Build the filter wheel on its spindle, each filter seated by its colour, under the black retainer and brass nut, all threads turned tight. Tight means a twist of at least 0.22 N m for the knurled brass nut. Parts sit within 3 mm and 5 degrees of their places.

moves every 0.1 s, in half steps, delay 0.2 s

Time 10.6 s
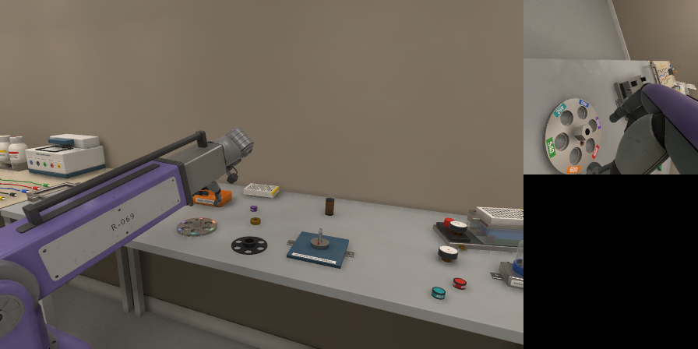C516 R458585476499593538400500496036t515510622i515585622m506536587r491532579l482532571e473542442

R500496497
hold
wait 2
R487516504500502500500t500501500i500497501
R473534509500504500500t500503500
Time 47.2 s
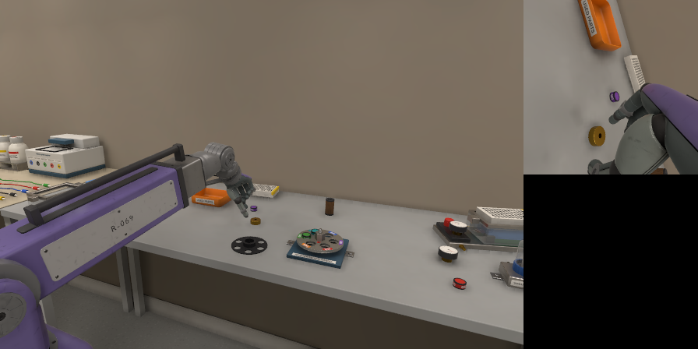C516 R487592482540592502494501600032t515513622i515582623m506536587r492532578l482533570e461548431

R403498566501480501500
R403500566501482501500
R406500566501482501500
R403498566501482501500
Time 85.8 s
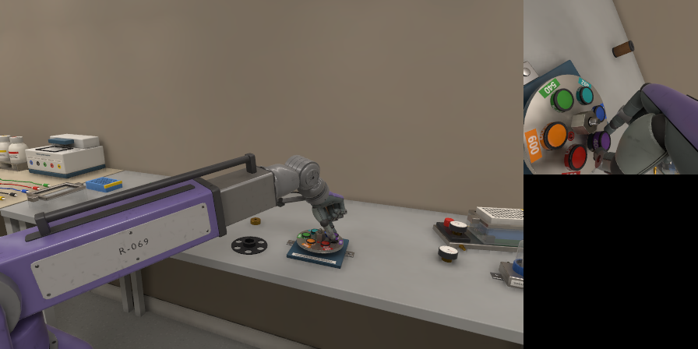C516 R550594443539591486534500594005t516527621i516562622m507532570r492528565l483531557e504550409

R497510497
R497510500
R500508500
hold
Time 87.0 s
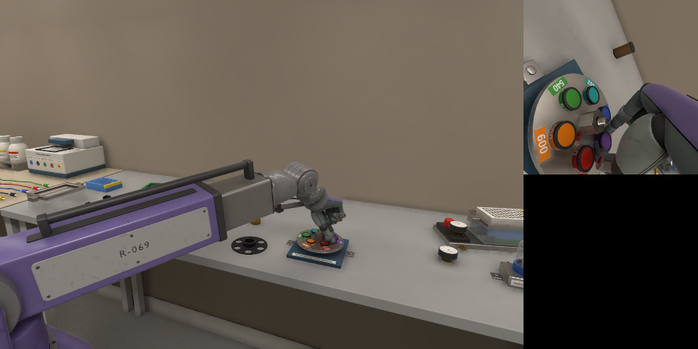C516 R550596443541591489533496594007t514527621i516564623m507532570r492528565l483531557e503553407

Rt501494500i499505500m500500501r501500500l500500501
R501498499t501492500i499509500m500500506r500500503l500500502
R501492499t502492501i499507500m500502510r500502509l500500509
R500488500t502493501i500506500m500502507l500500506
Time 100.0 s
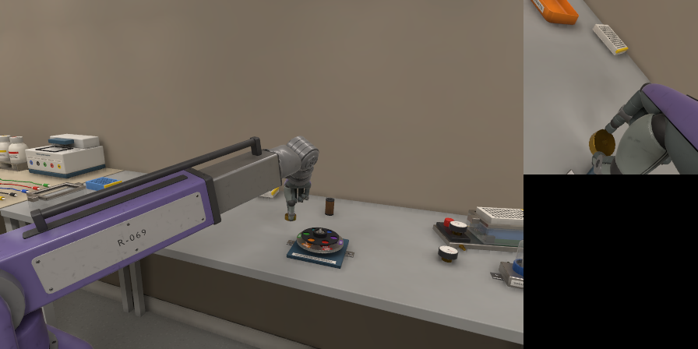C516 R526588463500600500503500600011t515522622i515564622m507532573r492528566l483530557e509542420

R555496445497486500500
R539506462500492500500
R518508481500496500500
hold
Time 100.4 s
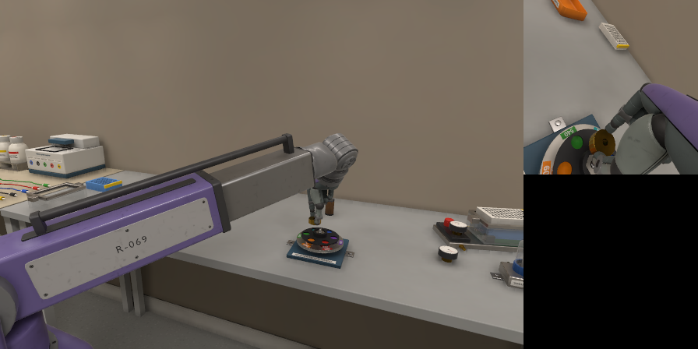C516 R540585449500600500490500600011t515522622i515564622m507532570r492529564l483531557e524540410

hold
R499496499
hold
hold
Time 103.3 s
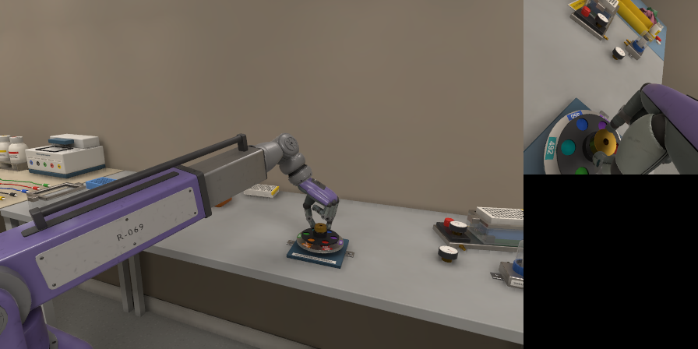C516 R543589445500600501591501459011t515523621i515564623m507532570r492529564l483531556e499543435

R496500501499598501500
R497500503499564501500t502511497i502488497
R499502501499528501500
Rt501509498
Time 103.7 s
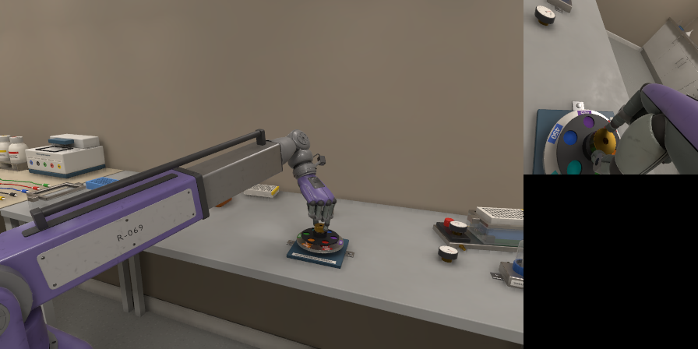C516 R542589445501600501541501409010t516523622i515565623m507532570r492529564l483531556e510542450

R499500501
hold
Rt500504499i500493499r500500499
R497502506500496500500t501500500i500499500r500500501l499500500
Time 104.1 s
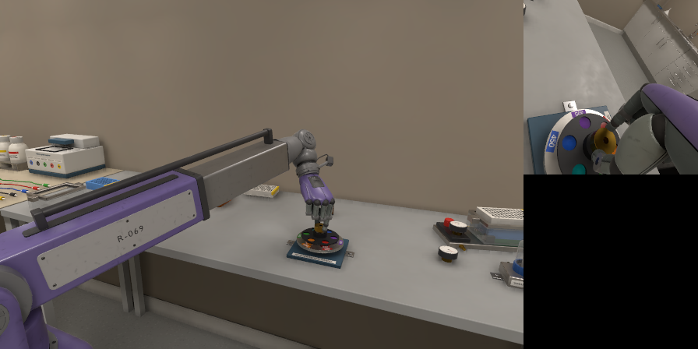C516 R542589445500600500530500405010t516524621i516566623m507532570r492529564l483531556e513542452

R498502507500484500500t500499500i501500500r499500500l499500500
R498500504500464500500t500498500i500499500r500500499l501500500
R500500503500438500500i501499500r500500499l501500500
R499500501500412500500t500498500
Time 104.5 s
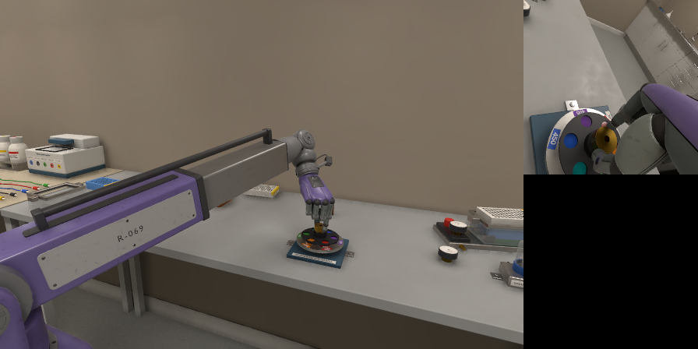C516 R542589445500600500534500406011t517525621i515569623m507532570r492529564l482531556e512543452

R499500501500394500500t500496500i501501499
R497500500501386499500t500497500i500501499
R499500499501386499500i500500499
R499498499501388499500
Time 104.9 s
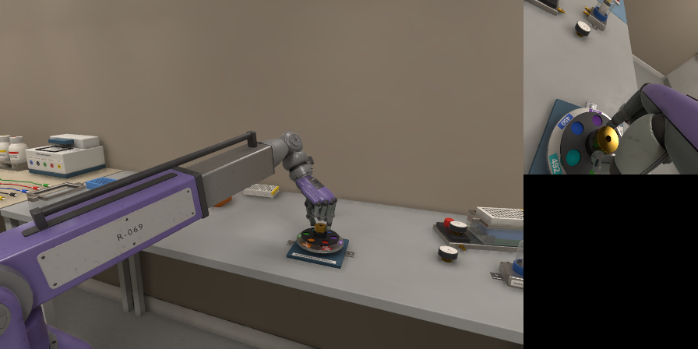C516 R542589446499600500579500438015t516522621i515571623m507532570r492529564l483531556e501543442

R500498497501388499500
R500498497503386500500i500501500m500500503r500500502l500500502
R500498497503388500500
R500498497503386500500i500502500m500501504r500499505l500500507
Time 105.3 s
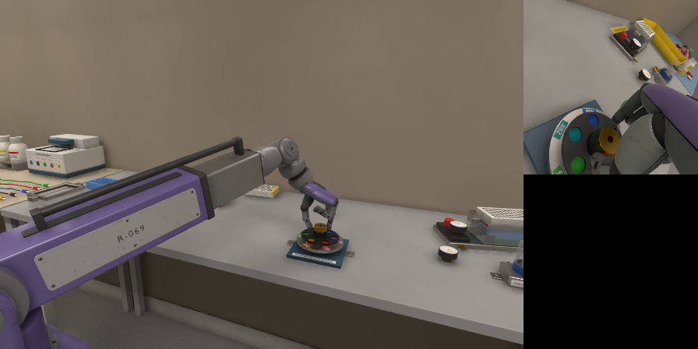C516 R542590446499600499599501513017t516520621i515572622m507532570r492529564l483531556e497544423

R500498497503388500500t499500501i500502501m500502510r500499506l500500505
R500498497503386500500i500502501m500502507r499502509l500501506
R501498499503386500500i500502500r499502507
R501498499503386500500t499500500m499501503r499503506l500501508
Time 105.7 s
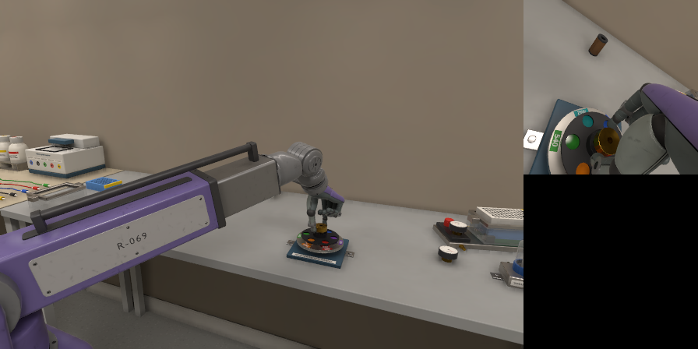C516 R542590446499600498561502579019t516520622i515574623m507533575r492528569l482531561e507544409

R501498499503410500500m499501503
R501498499501452501500r500501502
Rm500501503r500500501
R499498499m500501503
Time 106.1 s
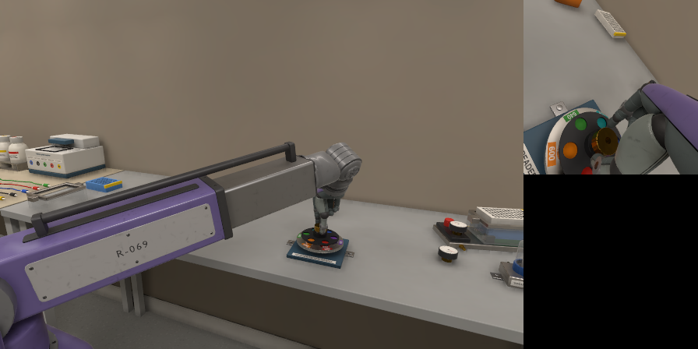C516 R542590446501600500492500600020t515520622i516575623m506534581r491531577l482532568e526543407

R499498499501500501500m500501503
Rm500501503
hold
Rt500502500
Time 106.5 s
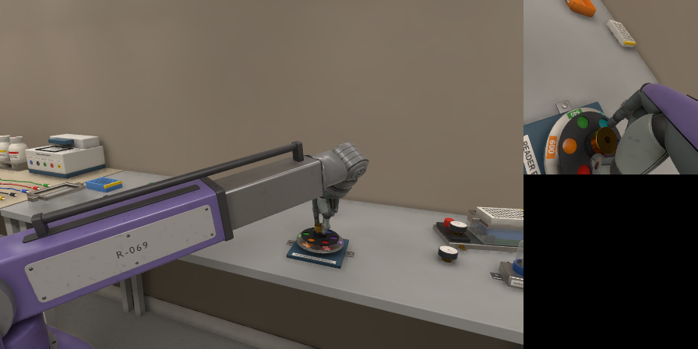C516 R542590446500600500485500599021t515520622i516576623m506535585r491531578l482532570e528543407

R500500497500502500500t500505500i499496500
R500500497500506500500t500509500i499493500
R499498499500510500500t500511500i500490500
R499498499500518500500t500499500i501491500
R497498500500538500500t500501499i501495500
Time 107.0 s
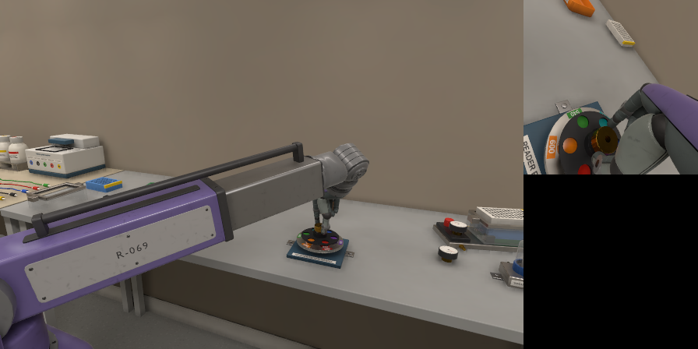C516 R542590446500600500487500599017t515523622i515573623m506536586r491531578l482532570e528544407

R497500500500560500500t501509497i501495499m500500499r500500498
R499498499499582499500t502517495i501490498m500498496r500499496l501500497
R500498497499598499500t503521493i502485496l502499496
R499498499500606497500t503519494i502484496m500498496r500499496
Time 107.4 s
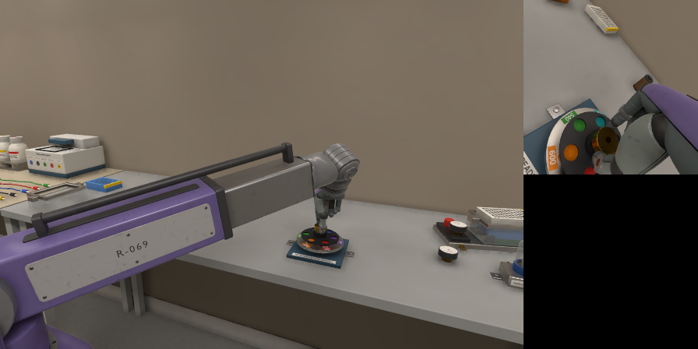C516 R542590446499600500512500599013t514524622i516567623m506536586r491531578l482532570e521544406

R500496500500608497500m500498496r500499496l501499496
R499496501500608497500i502483496m500498496r500499496l501499496
R500496500499608499500t504518495m500499496r500499496
R500496500499608499500m500499496r500499496l501500496
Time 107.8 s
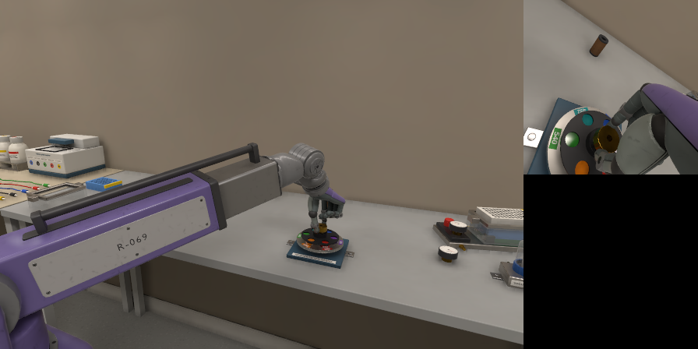C516 R542590445499600500574501567009t514527621i516568623m506534582r492530574l483531565e504544410

R500496500499608499500m500499496r500499496l501500497
R500496500499610499500m500499496r500499496
R500496500499610499500m500499496r500499496l500500498
R500496500499608499500
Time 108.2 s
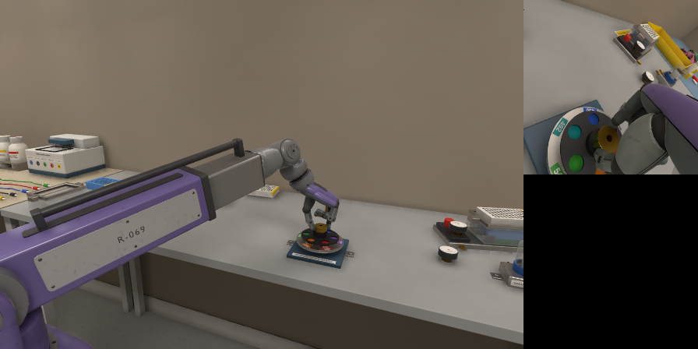C516 R542590446499600500600501498008t514527622i515568623m507533577r492529570l484530560e496544425

R500496500497610500500m500500497r500500496l500501499
R500496500499608501500
R499496501499602501500
R497496500497568500500t504516494m500501497r500500497l500500499
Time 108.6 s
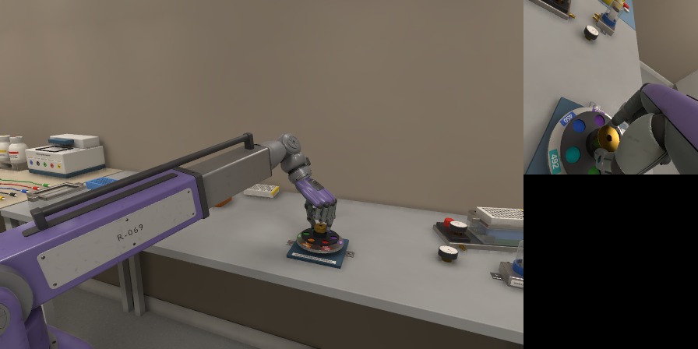C516 R542590446500600501571501430008t514527622i515568623m507532573r492528567l483530558e502544444

hold
hold
hold
R500496500501498501500t501508498i501491499r500500499
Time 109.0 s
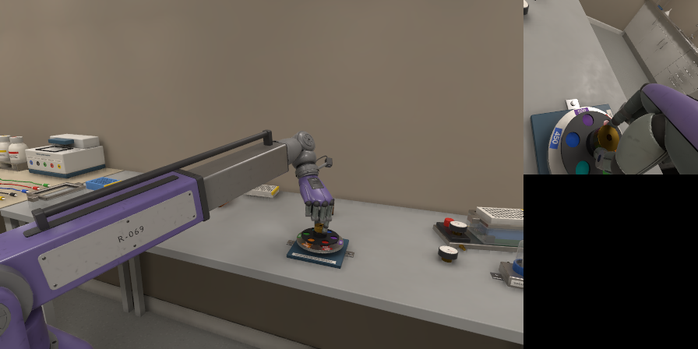C516 R542590446501600500530500405008t515528622i515569623m507533570r492528565l483531556e512543453

R500496500501492501500t499500500i500501500m500500501r500500501
R500496500500474500500t500499500m500500501
R499496499500454500500t500499500m500500501
R499496499500426500500t500499500i500499500m500500499
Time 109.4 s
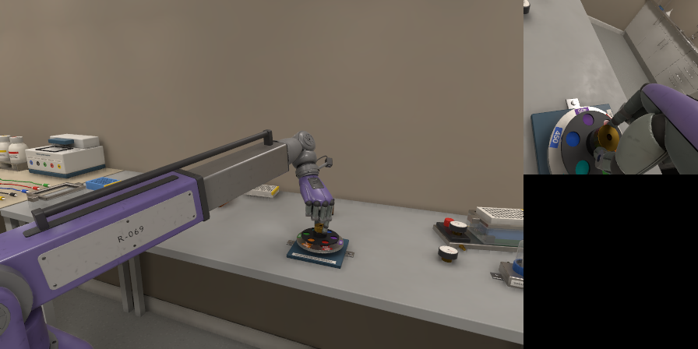C516 R542590446500600500532500405009t516528622i515570623m507533570r492528564l483531556e512543453

R499498499500402500500t500499500i501500500m500500499r500500499
R499498499501388499500t499495500i500503500
R497498497501388499500i500504500
R497498497501386499500t500495500i500503500m500500503r500500502l500500502
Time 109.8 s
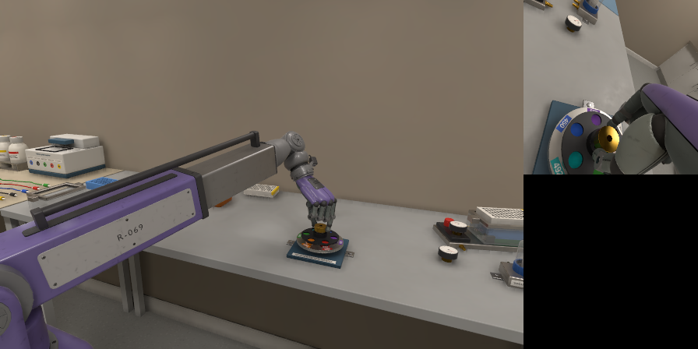C516 R542590446499600500572500431012t516526622i515572623m507533570r492528565l483531556e503543445

R500498497501388499500t500497500i500501500m500502505r499501506l500500505
R500498497503388500500t500498500m500502508l500501510
R500498497503388500500m500502511r499502509l500501507
R500496497503388500500m500501509
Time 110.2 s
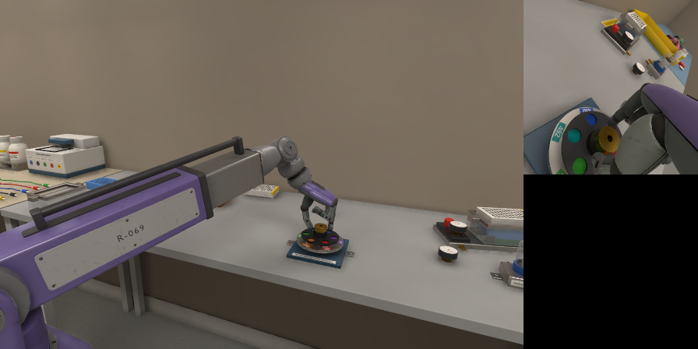C516 R542590446499600499600501503019t515521622i515575623m507533572r492528567l483531558e496544425

R500496497503388500500m500501504r500502504l500500505
R501498499503388500500m499501503r500501503l500501506
R501498499503386500500m499501503
R501498499503386503500
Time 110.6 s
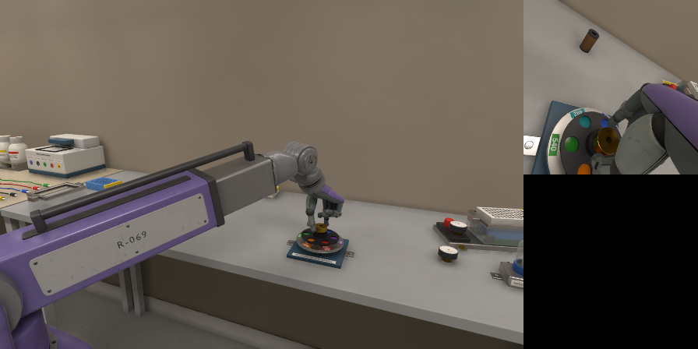C516 R542590446500600499569501573020t515520622i515575623m507535583r491530576l483531565e505543410

R501498499503394503500m500501503
R501498499503432503500
R500498497501470501500
hold
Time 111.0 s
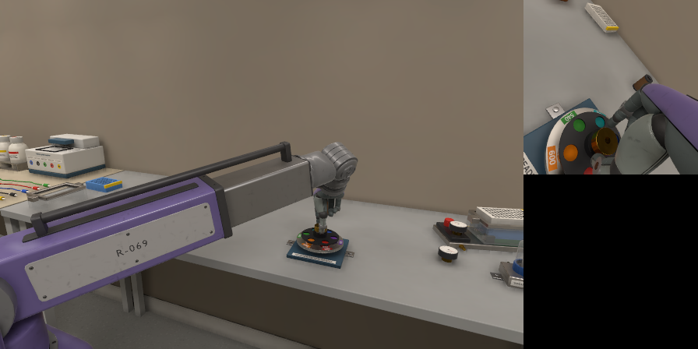C516 R542590446501600500498501600021t515520622i515575623m506536585r491531578l482532570e524543407

hold
hold
R499498499499504501500t500503500i500497500
R499498499499506501500t500506500i500493500
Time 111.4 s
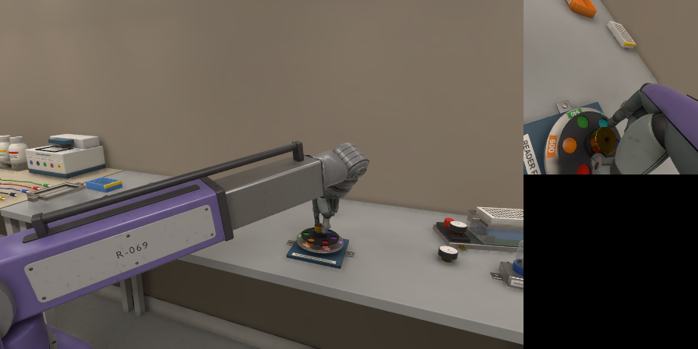C516 R542589446500600500485500599021t515520622i515575623m506536587r491531578l482532570e528543407

R497498500500510500500t500510500i500490499
R500498500500518500500t500511500i501489499
R500498500500538500500t500498500i501489499
R500500500500560500500t501505498i500495499m500500499r500500499
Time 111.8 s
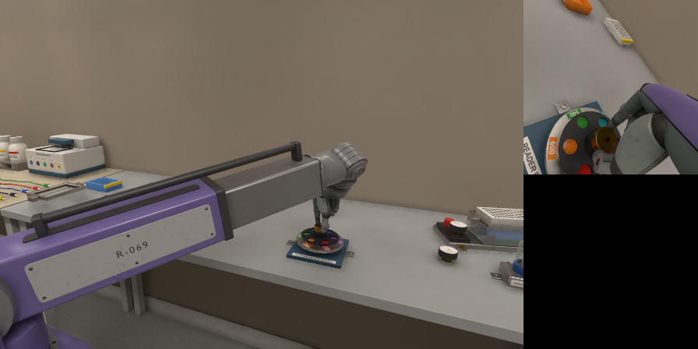C516 R542589446500600500490500600013t515525622i515569623m506536587r491531578l482532570e527543407

R497500500501582499500t502513496i501489498m500498496r500499496l501500497
R497500497501598499500t503521493i502485496l501499496
R499498499499606499500i502484496m500498496r500499496
R499498499499608499500t504520494i503481496m500498496r500499496l501499496
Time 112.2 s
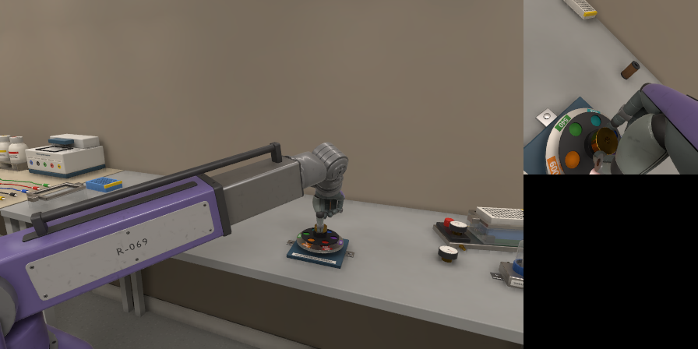C516 R542590446499600500536500593012t514525622i515567623m506536585r491531577l483532568e517543406

R499498501500608497500t504518495m500498496r500499496l501500496
R497498500500608497500m500499496r500499496l501500496
R499500501499608499500m501499496r500499496l501500496
R499500501499608499500t504519494m501499496r500499496l501500496
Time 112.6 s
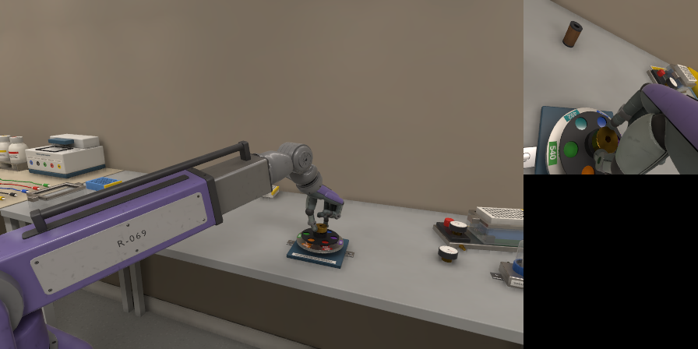C516 R542590446499600500590500543010t514526622i516567623m506533580r492530573l483531563e501544413

R497500500499608499500m500499496r500499496
R497500500499610501500m500499496r500499496l500500497
R499500501499608501500m500499496r500500496
R499500501499608501500
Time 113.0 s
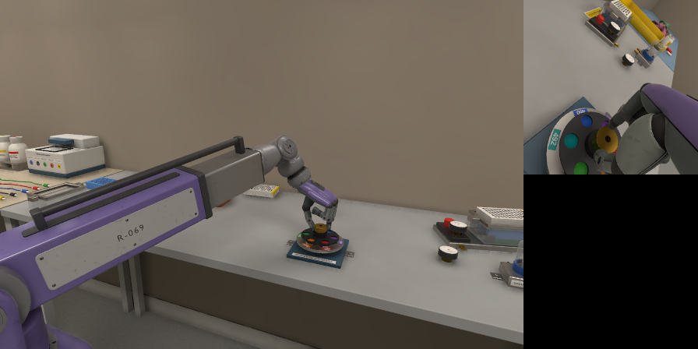C516 R542590445500600501595500470009t514526622i516567623m507532575r492528568l484531558e496544430

R497500503499610501500t505519494m500500497r500500497
R497500503499602501500
R497500503497568503500
hold
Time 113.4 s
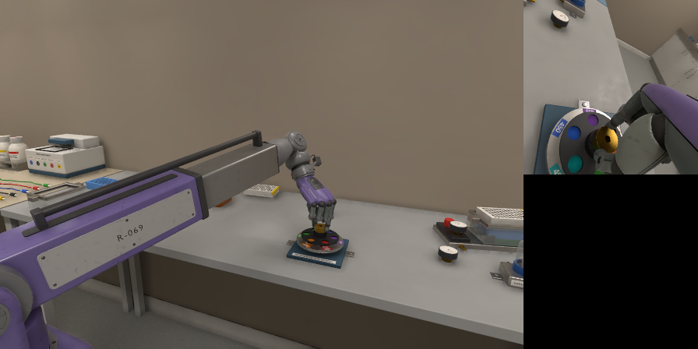C516 R542590445501600501548501413009t515526622i516567623m507532572r492528566l483531557e506543447

hold
hold
R498500504500498500500t501509497i500490498
R500500506500492500500t499500500i500501500r500500501
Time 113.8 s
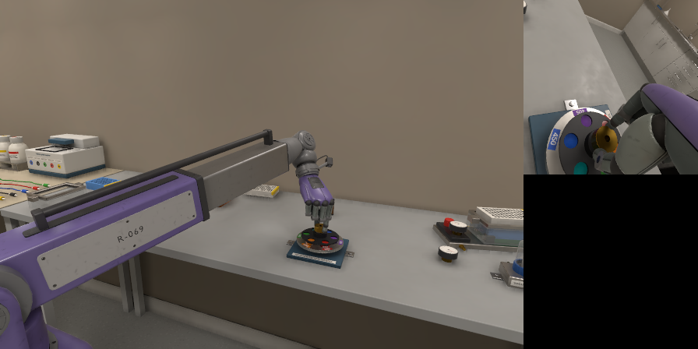C516 R542590445500600500530500405009t516526622i516567623m507532571r492528565l483531556e512543453

R498500504501474501500t500499500r500500501
R499498501501452501500t500498500i501499500r500500499
R499498499501424501500t500498500r500500499
R500498500500402500500t500498500i500499500
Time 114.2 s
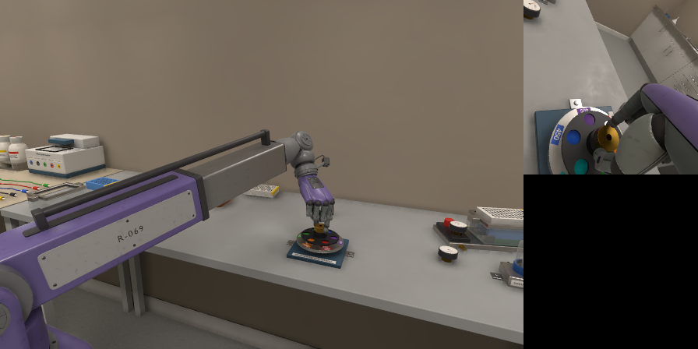C516 R542590446500600500541500409011t515526622i516572623m507532571r492528566l483531557e511543452

R499500499500390500500t500495500i500502500m500500501r500500501
R497500500501386499500t500494500i500505499m500500506r500500503l500500502
R497498497501386499500m500502510r499502509l499500508
R500498497501386499500i499502499m500502508l499500507
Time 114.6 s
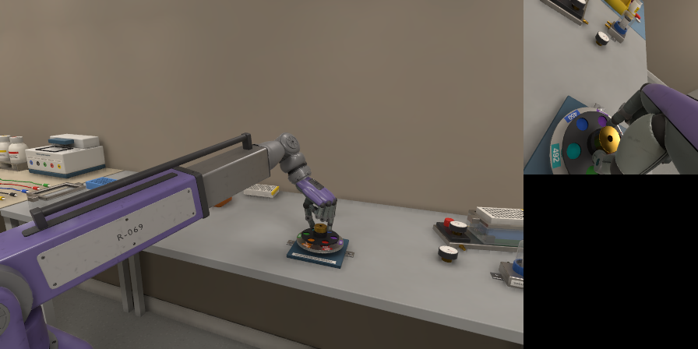C516 R542590446499600500589501455015t515523622i516573623m507532571r492528566l483531557e500543440

R500498497501388499500m500502505r499502507l499501510
R500498497503388500500i499499500m500501503r500502504l500502507
R500498497503388500500m499501503r500501503l500502506
R500498497503386500500m499501503l500501502
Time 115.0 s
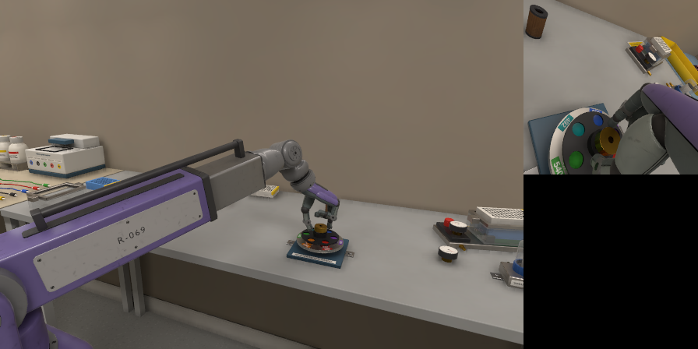C516 R542590446499600499595501532021t515519622i515576623m507534580r491530575l482531566e497544421

R500498497503388500500m499501503l500500502
R501498499503388500500m500501503
R501498499501386501500m500501503
R501498499501392501500m500501503
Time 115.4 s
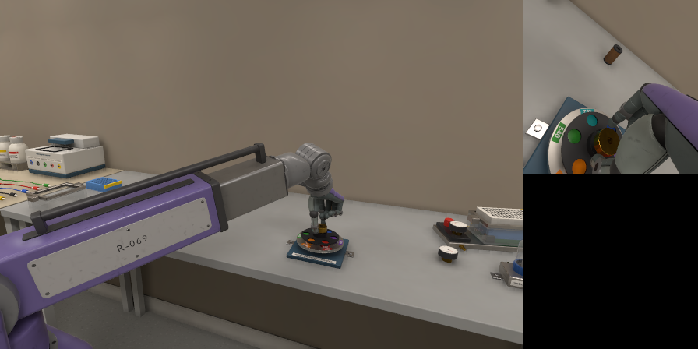C516 R542590446500600499545501589021t515519622i515576623m506535584r491531578l482532569e509544408

R501496499503428503500m500501502
hold
hold
hold
